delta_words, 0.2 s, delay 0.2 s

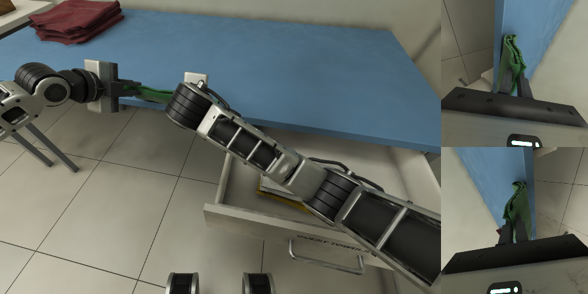R -60 329 421, -5 56 83, -13 82 -56, 8. L -231 328 459, 41 55 73, 13 -82 55, 12. Base. Head 0 52. Camera 1221, 0 79 62, 100 0 0

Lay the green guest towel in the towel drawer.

R right 19 up 19 near 20 tipnear 5 cw 1 tipleft 1 close 2 L right 19 up 18 near 20 tipnear 6 tipleft 2 close 6 B500500500
